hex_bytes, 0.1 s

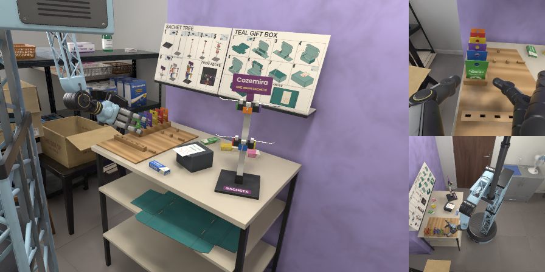R -347 452 1262, 52 51 69, 80 -1 -60, 71, tips 0 -48 176, 30 125 157, 0 46 178, -30 124 157. Base. Camera 552, 3 37 93, 100 -7 0

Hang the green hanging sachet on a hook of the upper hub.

805802810800800800887800800800800800800800800800800800800800800800
